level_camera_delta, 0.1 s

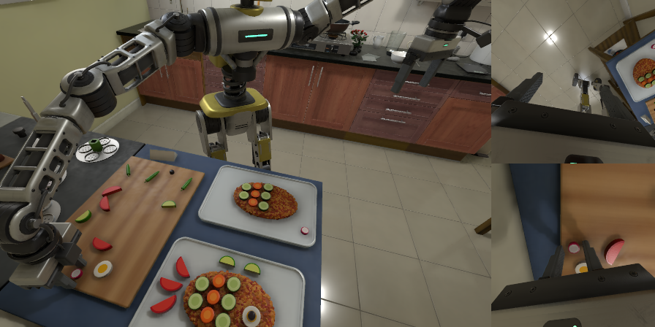R -358 531 189, 0 100 0, -4 0 100, 36. L 470 235 592, 0 100 0, -91 0 -43, 110. Base. Camera 1357, 3 68 73, 100 -5 0

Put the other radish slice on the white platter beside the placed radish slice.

R500500500500500500482 L500500500 B500500500
